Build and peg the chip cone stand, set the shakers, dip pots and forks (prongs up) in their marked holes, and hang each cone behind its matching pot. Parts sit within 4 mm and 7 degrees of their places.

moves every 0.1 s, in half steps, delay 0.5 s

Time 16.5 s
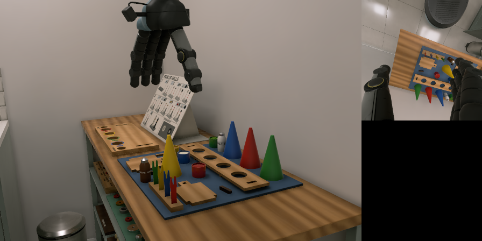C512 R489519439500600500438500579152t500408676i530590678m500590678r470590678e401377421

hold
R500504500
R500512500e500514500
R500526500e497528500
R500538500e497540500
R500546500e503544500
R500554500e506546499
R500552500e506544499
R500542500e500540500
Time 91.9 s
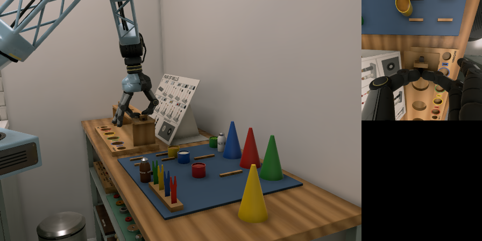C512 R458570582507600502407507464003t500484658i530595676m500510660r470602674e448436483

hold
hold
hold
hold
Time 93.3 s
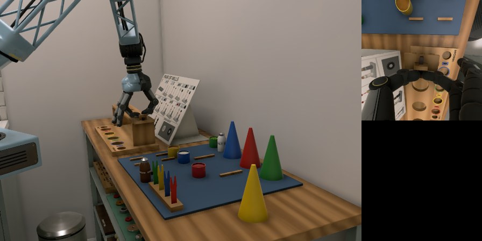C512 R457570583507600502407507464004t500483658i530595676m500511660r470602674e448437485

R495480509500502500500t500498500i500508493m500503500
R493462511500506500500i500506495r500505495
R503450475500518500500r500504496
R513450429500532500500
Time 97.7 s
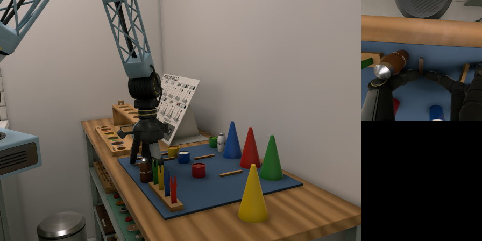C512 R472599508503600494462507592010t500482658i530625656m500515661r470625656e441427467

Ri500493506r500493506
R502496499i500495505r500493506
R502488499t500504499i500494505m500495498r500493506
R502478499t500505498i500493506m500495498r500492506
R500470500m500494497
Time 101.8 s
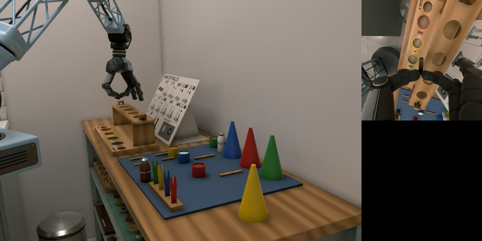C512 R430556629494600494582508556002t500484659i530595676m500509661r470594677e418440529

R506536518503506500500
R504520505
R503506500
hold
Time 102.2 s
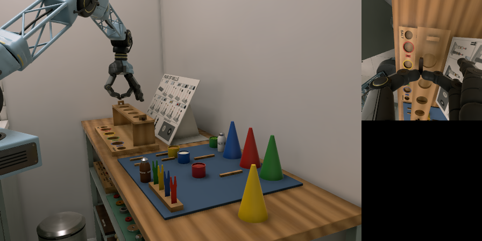C512 R428562657494600495592508539002t500484659i530595676m500509661r470594677e414464551

hold
R503504500503500500500
R504508502
R504508502
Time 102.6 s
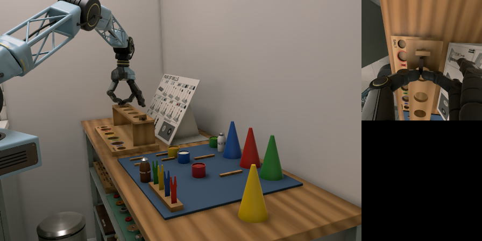C512 R428568661493600496593508536002t500484659i530595676m500509661r470594677e415468554

R501506502
R500502500502500499500
hold
hold
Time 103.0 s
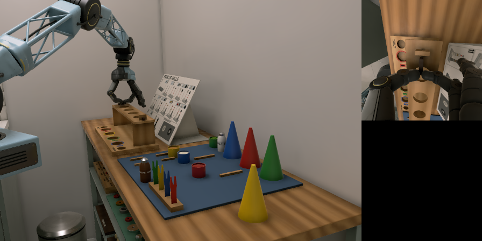C512 R429569661493600497593507536002t500484659i530595676m500509661r470594677e415468553

hold
R497500505
R495500509
R493500513
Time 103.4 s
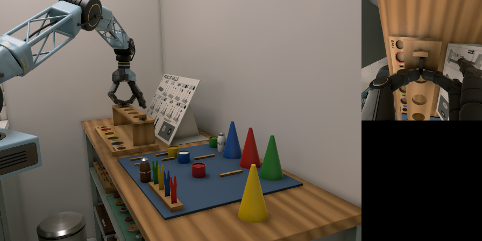C512 R429570661494600498593507536002t500484659i530595676m500509661r470594677e415468553

R492500516
R492502519
R492502519
R496502514m500483490
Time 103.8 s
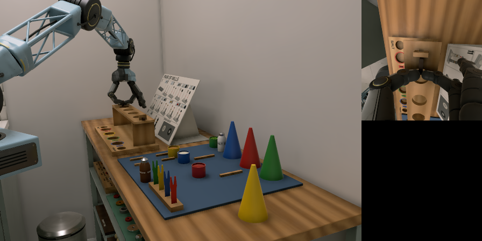C512 R429570662494600498593507536002t500484659i530595676m500509661r470594677e415469554

hold
hold
hold
R498502507
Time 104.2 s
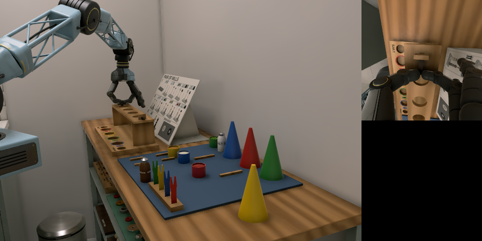C512 R427570666494600498593507536002t500484659i530595676m500509661r470594677e414471556

R496502514
R494502518
R495502517
R494502512
R496502508
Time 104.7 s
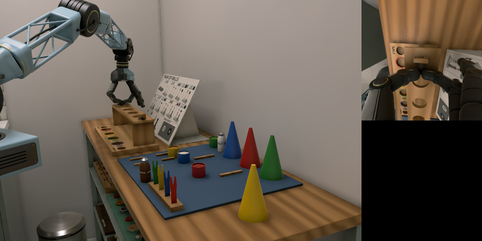C512 R427570667494600498593507536002t500484659i530595676m500509661r470594677e413474558

R500502500
R504502492
R506502488
R504502486
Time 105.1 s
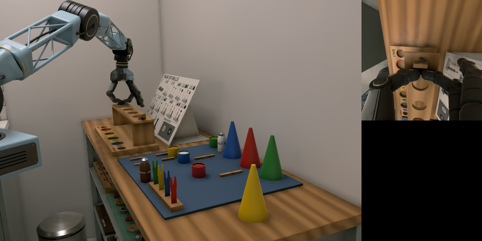C512 R425570670494600498593507536002t500484659i530595676m500509661r470594677e411477560

hold
hold
R502500499
hold
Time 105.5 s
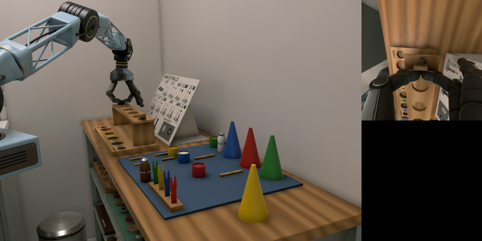C512 R426570670494600498593506536002t500484659i530595676m500509661r470594677e411476559

Rt500509494m500487493
Rt500503498m500495498
R500502500t500499500m500501500
hold
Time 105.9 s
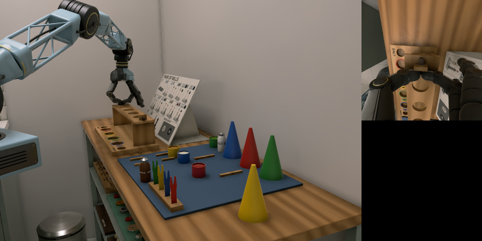C512 R426570669494600498593507536002t500484659i530595676m500509661r470594677e412475559

Rt500499500
R500500500t500498500m500502500
Rt500496500m500504500
Rt500493500i500510495m500509500r500510495
Rt500495500i500517491r500517491
Rt500499500i500522486m500505500r500517490
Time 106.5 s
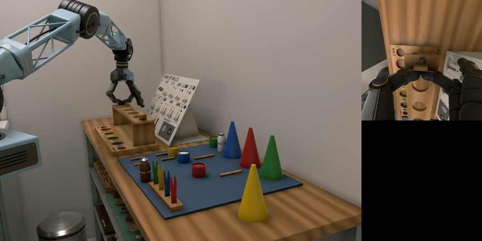C512 R426570669494600498593507536003t500483659i530595676m500510661r470594677e412475559

Rt500501499i500518487r500516489
Rr500514489
Ri500508494r500511491
Ri500505496r500507494
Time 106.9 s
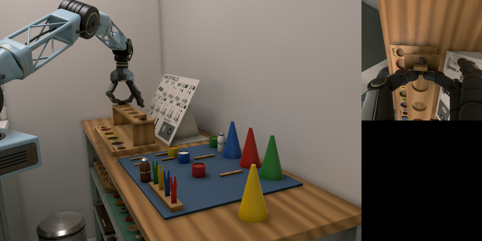C512 R426570669494600498593507536014t500479659i530600674m500516661r470599674e412475559

Rr500504497
hold
hold
R506476485
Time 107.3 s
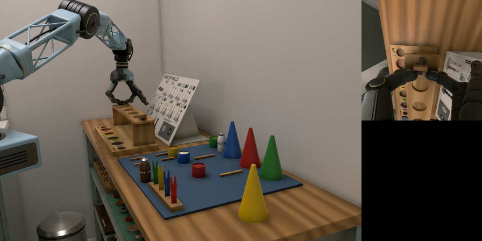C512 R426570669494600498593507536017t500479658i530620660m500519661r470619661e412475559

R512456473
R513454472
R511474481
R504492492
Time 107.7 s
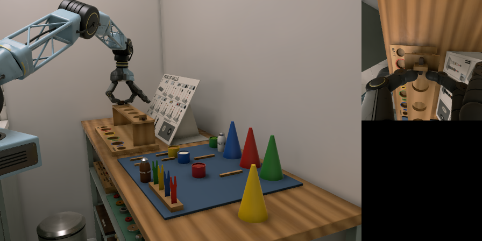C512 R426570669494600498593507536017t500479658i530625657m500519661r470625657e412475559

hold
hold
hold
hold
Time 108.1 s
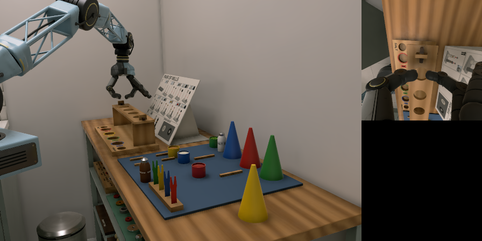C512 R428562664494600498593506536017t500479658i530625657m500519661r470625657e413467554

hold
Rt500498503m500502502
Rt500483515m500517513
Rt500459522m500544520
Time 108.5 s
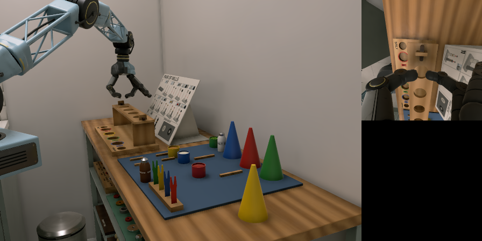C512 R428562663494600498593507536017t500479658i530625657m500519661r470625657e413467553

Rt500442516m500559515
Rt500444505m500552504
Rt500466498
Rt500483496m500514497
Rt500492498
Rt500495498
